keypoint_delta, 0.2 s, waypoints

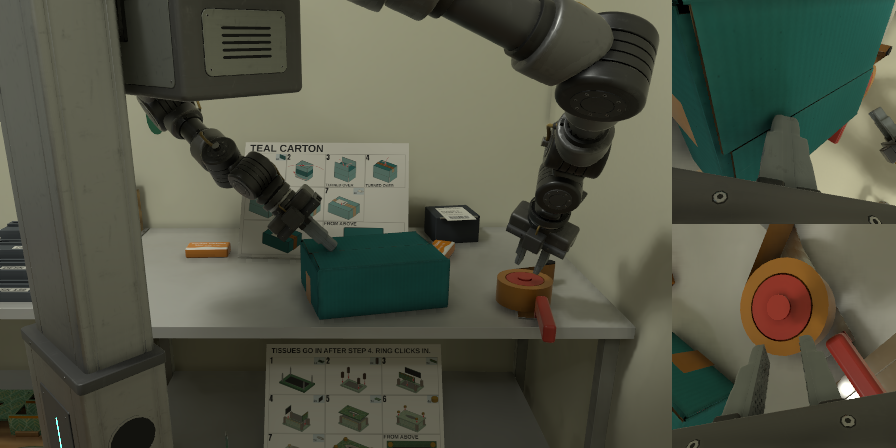R 364 408 1059, 0 85 52, 78 33 -53, 28. L -15 397 1145, 73 68 -5, 68 -73 -4, 0. Base. Camera 517, 0 30 96, 100 1 0

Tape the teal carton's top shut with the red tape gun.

R507508487477516483547503481 L500501500503498500497505500 B500500500
